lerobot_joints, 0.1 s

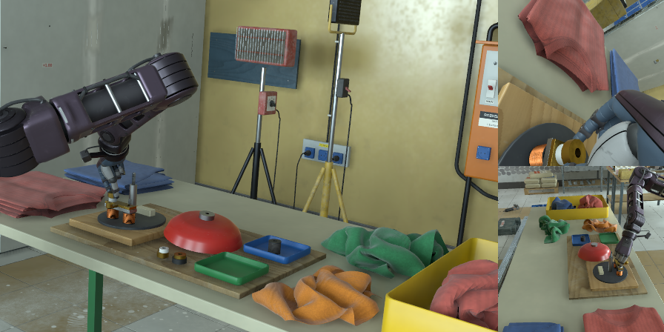R joints 115 26 -127 112 64 -31 36, 500 5 101, 23 -12 -97, 46 89 0, 10, tips 11 23 104, 14 54 106, 6 36 54, -8 34 49, -18 34 44. Torso joints 564. Base. Camera -644 -1062 505, 84 51 -20, 53 -84 7
{"j1.pos": 115.5, "j2.pos": 26.0, "j3.pos": -126.8, "j4.pos": 111.9, "j5.pos": 64.4, "j6.pos": -30.8, "j7.pos": 36.5, "grip.pos": 13, "thumb_x.pos": 10.6, "thumb_y.pos": 22.7, "thumb_z.pos": 104.1, "index_x.pos": 13.5, "index_y.pos": 54.4, "index_z.pos": 105.6, "middle_x.pos": 5.6, "middle_y.pos": 36.4, "middle_z.pos": 54.2, "ring_x.pos": -8.0, "ring_y.pos": 33.6, "ring_z.pos": 48.9, "little_x.pos": -17.8, "little_y.pos": 33.7, "little_z.pos": 43.8, "t1.pos": 564.0, "forward.pos": 0.0, "left.pos": 0.0, "turn_left.pos": 0.0}

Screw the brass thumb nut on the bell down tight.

{"j1.pos": 111.7, "j2.pos": 24.4, "j3.pos": -120.6, "j4.pos": 114.1, "j5.pos": 56.2, "j6.pos": -48.6, "j7.pos": 58.4, "grip.pos": 0, "thumb_x.pos": 15.4, "thumb_y.pos": 36.6, "thumb_z.pos": 100.1, "index_x.pos": 15.4, "index_y.pos": 39.1, "index_z.pos": 100.7, "middle_x.pos": 5.6, "middle_y.pos": 36.9, "middle_z.pos": 53.4, "ring_x.pos": -8.0, "ring_y.pos": 34.1, "ring_z.pos": 48.3, "little_x.pos": -17.4, "little_y.pos": 33.4, "little_z.pos": 44.1, "t1.pos": 565.0, "forward.pos": 0.0, "left.pos": 0.0, "turn_left.pos": 0.0}
